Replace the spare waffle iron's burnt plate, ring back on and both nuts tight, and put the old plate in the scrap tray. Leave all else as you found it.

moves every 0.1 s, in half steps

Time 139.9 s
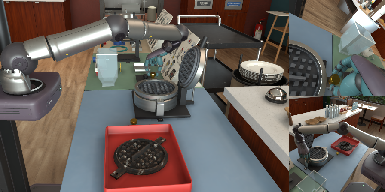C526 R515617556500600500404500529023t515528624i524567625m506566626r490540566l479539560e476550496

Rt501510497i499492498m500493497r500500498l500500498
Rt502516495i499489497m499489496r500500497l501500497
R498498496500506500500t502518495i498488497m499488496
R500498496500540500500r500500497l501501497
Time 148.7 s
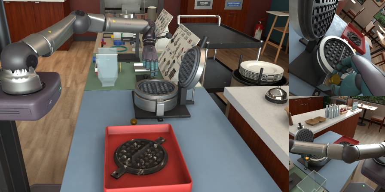C526 R514617556501600500508500400021t512529624i524565625m506565625r490543556l478542551e430554541

R500500496498494502500t500497500i500503500m500503500
R498500498500432502500t501496500i500505500m500505500e422476525
R494498499502390500500t502494500m500506500r500498504l500499503
R494496497500374500500t503495500m500503500r500499503
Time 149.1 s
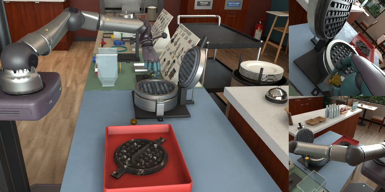C526 R514617556499600501545501410032t513523624i524570625m506571625r490542558l478541552e423551543

R496494496500370498500t502498500r500498507l501498506
R496496496498368498500r500500504l501499503
R496498496500368498500r500500504
R496500496500368498500r500500502l500500502
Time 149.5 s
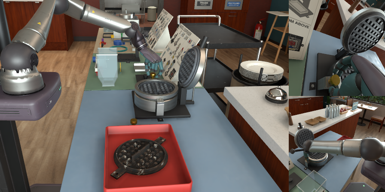C526 R514617556498600500595502469033t515523624i524570625m506571625r490541563l479540556e409534540

R496498496500378498500
R496496498502388498500r500500502
R496494502502398498500r500500502l500500502e619396356
R500492502504406498500r500499501e627426350
